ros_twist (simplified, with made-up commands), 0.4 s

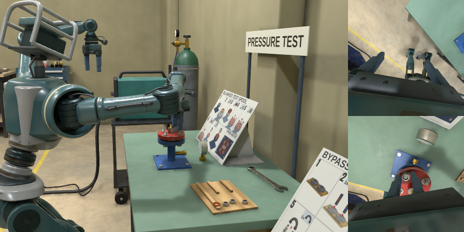R 524 -205 152, 1 1 -100, 4 -100 -1, 27. L 390 284 378, 0 0 -100, 0 -100 0, 110. Base. Camera -413 -1280 499, 64 74 -21, 76 -65 0

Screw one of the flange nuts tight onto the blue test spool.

right_twist: {linear: {x: 0.000, y: 0.000, z: 0.001}, angular: {x: 0.00, y: 0.00, z: 0.00}}
right_gripper: {position: 0.009}
left_twist: {linear: {x: 0.000, y: 0.000, z: 0.000}, angular: {x: 0.00, y: 0.00, z: 0.00}}
left_gripper: {position: 0.110}
cmd_vel: {linear: {x: 0.000, y: 0.000}, angular: {z: 0.000}}
